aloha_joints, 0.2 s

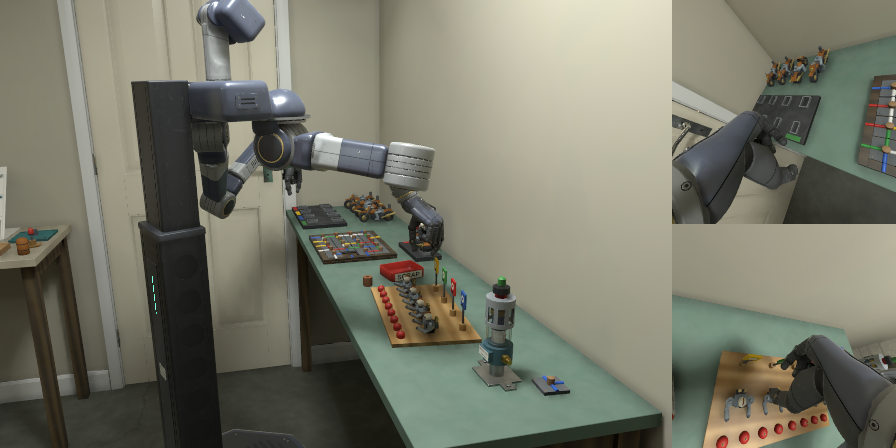R joints 60 83 -101 112 51 -94 112, 435 -299 143, -8 9 -99, 52 -85 -11, 20, tips 15 23 124, 15 71 126, 6 44 74, -10 40 66, -22 39 60. L joints 61 41 -35 93 22 -88 7, 502 467 173, 1 0 -100, -91 -42 0, 20, tips 15 -22 125, 15 -72 126, 6 -44 74, -10 -40 66, -21 -40 59. Torso joints 611. Base. Camera -519 -1276 566, 55 79 -25, 82 -58 -2
[1.061, 0.715, -0.616, 1.619, 0.392, -1.531, 0.126, 0.21, 0.015, -0.022, 0.125, 0.015, -0.072, 0.126, 0.006, -0.044, 0.074, -0.010, -0.040, 0.066, -0.021, -0.040, 0.059, 1.049, 1.451, -1.767, 1.947, 0.895, -1.648, 1.948, 0.20, 0.015, 0.023, 0.124, 0.015, 0.071, 0.126, 0.006, 0.044, 0.074, -0.010, 0.040, 0.066, -0.022, 0.039, 0.060, 0.611, 0.000, 0.000, 0.000]

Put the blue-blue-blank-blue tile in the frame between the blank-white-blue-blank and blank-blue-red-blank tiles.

[1.060, 0.717, -0.616, 1.618, 0.391, -1.532, 0.126, 0.21, 0.015, -0.023, 0.125, 0.015, -0.071, 0.126, 0.007, -0.043, 0.073, -0.010, -0.040, 0.065, -0.022, -0.040, 0.059, 1.170, 1.496, -1.771, 1.888, 0.935, -1.603, 1.800, 0.20, 0.015, 0.023, 0.124, 0.015, 0.071, 0.126, 0.006, 0.043, 0.074, -0.010, 0.040, 0.066, -0.021, 0.039, 0.060, 0.611, 0.000, 0.000, 0.000]
